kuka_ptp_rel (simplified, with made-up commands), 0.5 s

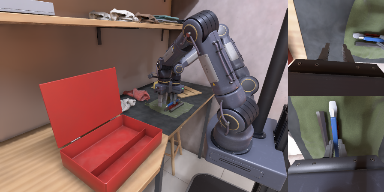R joints -12 37 11 105 -33 51 -37, 432 -77 38, 0 0 -100, 99 -12 0, 12. L joints -17 31 7 103 -27 57 35, 430 84 87, 0 0 -100, -9 -100 0, 34. Torso joints 440. Base. Camera 57 845 471, 51 -77 -38, -83 -56 2

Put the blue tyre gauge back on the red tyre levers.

R: PTP_REL {A1 -0.06, A2 0.49, A3 -0.25, A4 0.43, A5 -0.48, A6 -0.87, A7 0.29}
R: GRIP(9.1)
